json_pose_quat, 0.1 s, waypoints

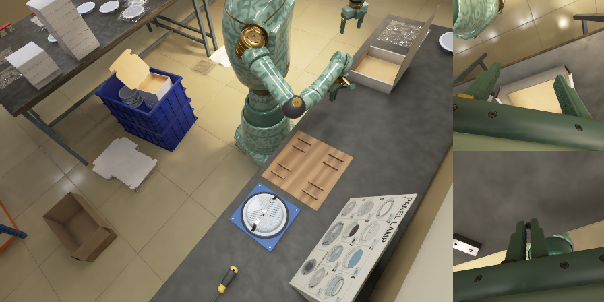R 416 -136 97, 1 0 -100, -40 -92 0, 8. L 394 279 185, 1 1 -100, 77 64 1, 80. Base. Camera 478 -1096 1087, -35 43 -83, 89 41 -17
{"right": {"position": [0.416, -0.136, 0.097], "rotation": [0.001, -0.979, 0.204, -0.005], "gripper": 0.008}, "left": {"position": [0.394, 0.279, 0.185], "rotation": [0.003, 0.424, 0.906, 0.005], "gripper": 0.080}, "base": [0.000, 0.000, 0.000]}

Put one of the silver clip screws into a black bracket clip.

{"right": {"position": [0.400, -0.228, 0.100], "rotation": [-0.002, -0.980, 0.198, -0.002], "gripper": 0.005}, "left": {"position": [0.394, 0.280, 0.186], "rotation": [0.006, 0.426, 0.905, 0.007]}}
